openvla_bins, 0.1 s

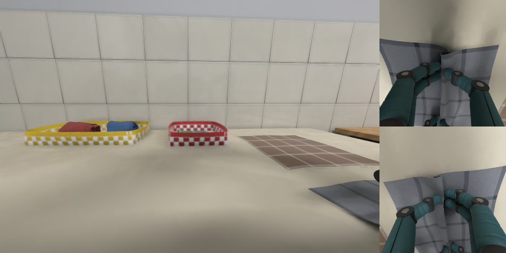R 431 112 142, 1 98 20, 0 20 -98, 6, tips 0 -11 143, 12 12 144, -12 12 144. L 268 115 132, 0 98 21, -8 -21 97, 6, tips 0 11 143, 12 -12 144, -12 -12 144. Base. Head -3 12. Camera 934, 0 -98 -21

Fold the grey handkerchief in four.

128 128 128 128 128 128 7 128 131 127 128 126 127 128 126 127 128 128 127 128 128 128 7 128 125 127 128 131 127 128 130 127 128 128 128 128 128
